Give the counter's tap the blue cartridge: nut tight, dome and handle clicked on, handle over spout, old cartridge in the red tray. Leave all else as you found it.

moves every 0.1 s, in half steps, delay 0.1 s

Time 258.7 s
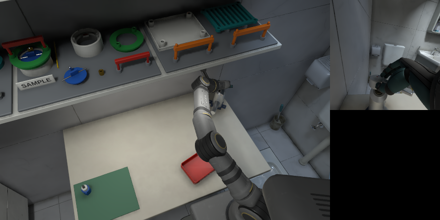C554 R572720441519578560598484489021t514523604i517553605m504560606e538681336

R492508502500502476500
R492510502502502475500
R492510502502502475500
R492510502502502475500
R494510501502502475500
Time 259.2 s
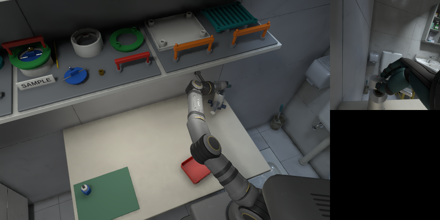C554 R571721441533573560594468487021t514523604i517553605m504560606e535687337

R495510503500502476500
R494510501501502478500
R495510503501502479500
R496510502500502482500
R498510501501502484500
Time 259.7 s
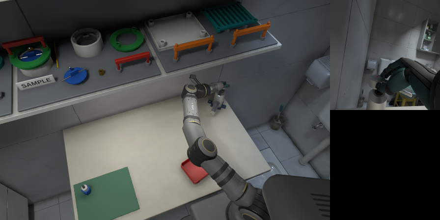C554 R570721441545566560588454486021t514523604i517553605m504560606e533694337

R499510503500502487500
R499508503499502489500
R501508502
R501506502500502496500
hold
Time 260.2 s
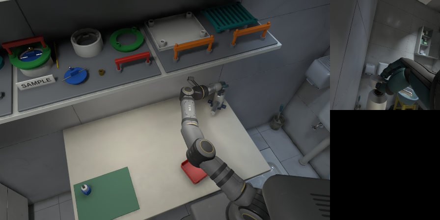C554 R570722441551562560583447484021t514523604i517553605m504560606e532698338

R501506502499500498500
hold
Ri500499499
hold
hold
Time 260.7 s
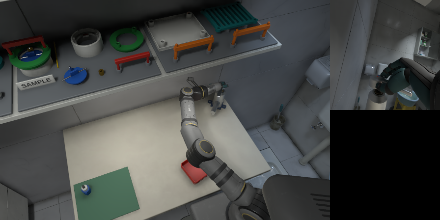C554 R570722441552561560582446484021t514523604i518553605m504560606e532699338

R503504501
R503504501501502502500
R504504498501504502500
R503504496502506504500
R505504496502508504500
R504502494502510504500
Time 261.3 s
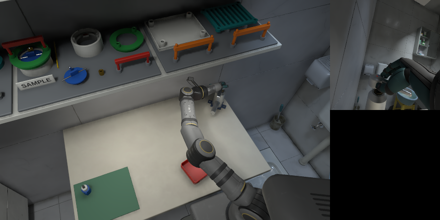C554 R570722441552561559583446482021t514523604i518554604m504560606e532699338

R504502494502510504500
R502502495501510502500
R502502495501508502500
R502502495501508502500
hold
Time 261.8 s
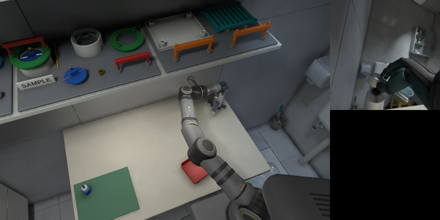C554 R570722439555561556582448477018t513524604i518553604m504557605e534700340

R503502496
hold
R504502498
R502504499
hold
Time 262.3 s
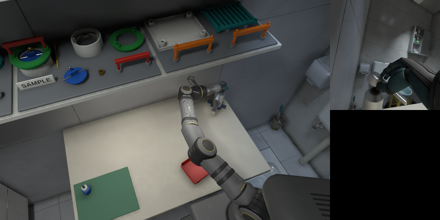C554 R570722439556562556582448475017t513525604i518553604m504556605e534700340

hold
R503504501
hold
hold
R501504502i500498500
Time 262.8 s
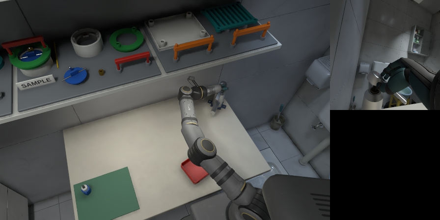C554 R570723439556561556582448475018t513525604i518554604m504556605e534700340

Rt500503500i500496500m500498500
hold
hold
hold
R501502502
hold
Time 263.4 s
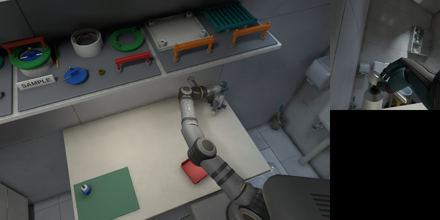C554 R570723438556561556582448475016t513526604i518555605m504555605e534700340

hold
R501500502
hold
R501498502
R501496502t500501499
